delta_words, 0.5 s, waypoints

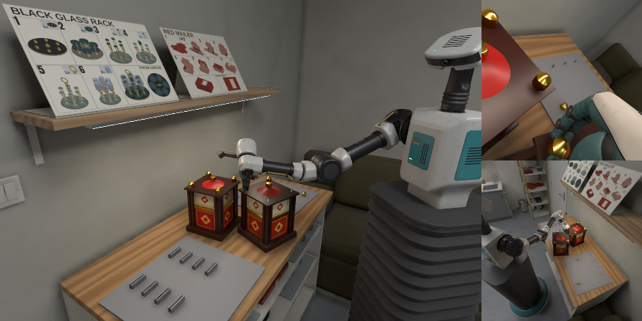R 22 486 1058, -1 100 0, 14 0 99, 18, tips 15 30 125, 24 63 126, 6 65 126, -10 43 56, -22 42 51. Base. Camera 724, 0 33 94, 100 0 0

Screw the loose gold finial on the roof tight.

R right 2 ccw 18 open 12t500494500i500507500m500506500r500499503l500499503 B500500500
